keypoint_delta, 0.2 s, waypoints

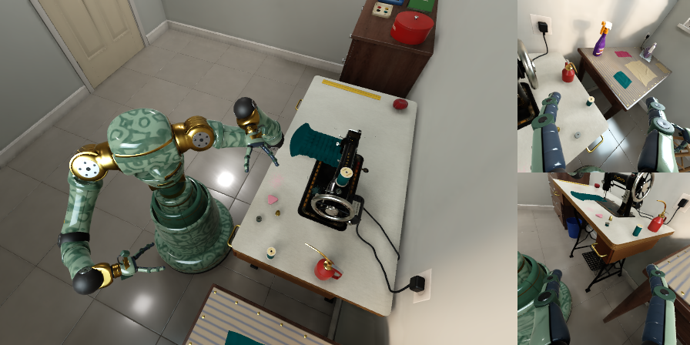R -291 780 215, 81 36 47, 57 -27 -78, 83, tips 0 -50 96, 0 49 97. L 19 584 408, 29 40 -87, -85 -32 -42, 83, tips 0 50 96, 0 -49 97. Camera 1650, 1 83 55, 100 -2 0

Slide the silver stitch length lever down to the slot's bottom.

R499506500500501500500500501 L500506501500500500500500499
